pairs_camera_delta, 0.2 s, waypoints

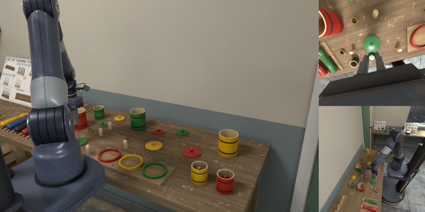R -387 68 1215, 4 92 38, 86 17 -49, 21. Base. Camera 1432, -4 -92 -38

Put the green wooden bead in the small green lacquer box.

position x=-50 y=+5 z=+6 rotation rx=+0.0 ry=-0.2 rz=+0.4 grip=-10 | base forward=+0 left=+0 turn_left=+0.0
